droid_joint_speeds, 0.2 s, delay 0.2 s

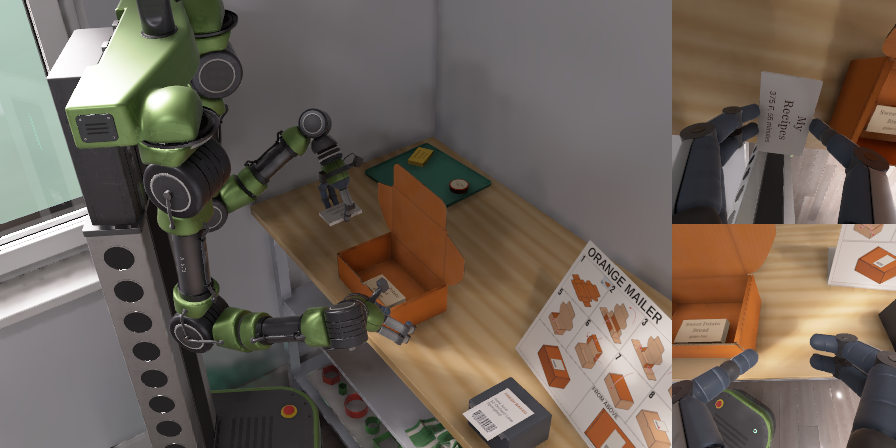R joints 24 -12 125 65 -111 41, 454 -188 119, 66 40 -64, 53 -85 2, 51, tips 0 -35 131, 12 33 132, -12 33 132. L joints 16 -17 143 39 -107 122, 340 227 120, 4 3 -100, 51 -86 -1, 53, tips 0 36 145, 12 -34 146, -12 -35 147. Torso joints 601. Base. Camera 355 -1387 1296, -1 80 -60, 100 -3 -6

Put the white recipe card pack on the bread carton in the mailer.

[0.01, 0.00, 0.00, 0.00, 0.00, 0.00, 0.60, 0.000, 0.000, 0.000, 0.000, 0.000, 0.000, 0.000, 0.000, 0.000, -0.86, 0.53, -0.46, -0.40, 0.24, 0.64, 0.70, 0.000, 0.000, 0.000, 0.000, 0.000, 0.000, 0.000, 0.000, 0.000, 0.000, 0.000, 0.000, 0.00]
